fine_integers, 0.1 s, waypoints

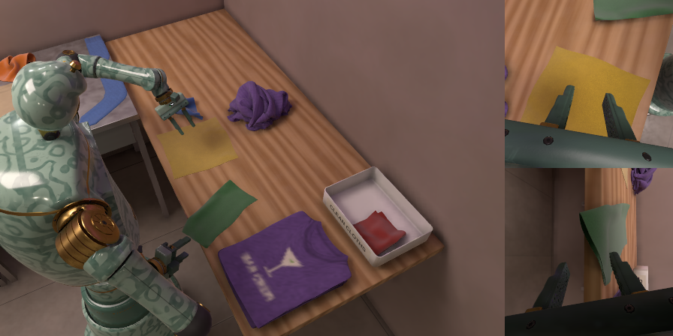R 258 -101 802, 80 42 -42, 36 21 91, 56. L 434 283 942, 27 -48 -83, -96 -14 -23, 40. Base. Camera 192 -805 1984, 27 58 -77, 89 -45 -3
25786,-10095,80195,11448,19392,12325,5602,43353,28289,94162,20920,-19293,8146,4003,0,0,0

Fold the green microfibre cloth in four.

25758,-10075,79995,11464,19428,12314,5602,43384,28304,94151,20919,-19290,8147,4003,-13,2,-10
